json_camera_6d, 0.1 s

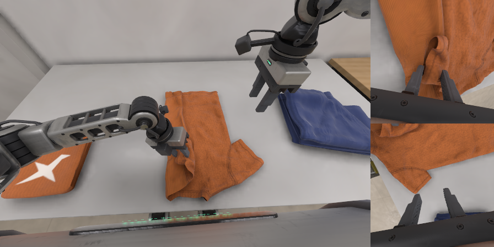R 193 -62 364, -1 58 81, -3 -81 58, 45. L -16 100 461, 37 59 72, 91 -6 -41, 35. Base. Head -4 55. Camera 1274, 0 -57 -82
{"right": {"position": [0.193, -0.062, 0.364], "rotation": [-1.000, 0.018, -0.024, -0.029, -0.814, 0.580], "gripper": 0.045}, "left": {"position": [-0.016, 0.100, 0.461], "rotation": [0.203, -0.804, 0.559, 0.908, -0.059, -0.415], "gripper": 0.035}, "base": [0.000, 0.000, 0.000], "head": [-0.069, 0.959]}

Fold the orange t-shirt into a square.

{"right": {"position": [0.193, -0.062, 0.364], "rotation": [-1.000, 0.018, -0.024, -0.029, -0.814, 0.580], "gripper": 0.045}, "left": {"position": [-0.019, 0.101, 0.462], "rotation": [0.203, -0.804, 0.559, 0.908, -0.060, -0.415], "gripper": 0.025}, "base": [0.000, 0.000, 0.000], "head": [-0.069, 0.957]}
